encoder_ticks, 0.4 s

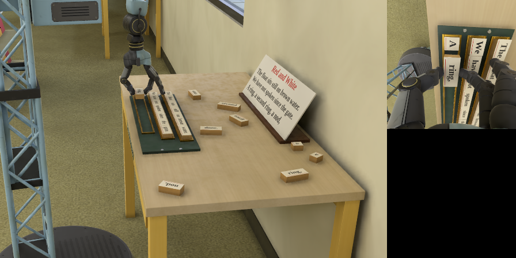R joints -40 64 4 124 35 -11 17, 398 312 69, 5 -1 -100, 98 -18 5, 31, tips 0 -29 175, 30 95 176, 0 26 177, -30 95 176. Torso joints 783. Base. Camera -131 -1735 754, 33 87 -38, 94 -35 2
1597,2771,2098,3455,2450,1927,2239,31,0,-29,175,30,95,176,0,26,177,-30,95,176,783,0,0,2048

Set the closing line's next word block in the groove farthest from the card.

1602,2773,2102,3452,2448,1928,2233,16,0,-21,173,30,95,176,0,14,174,-30,95,176,785,0,0,2048
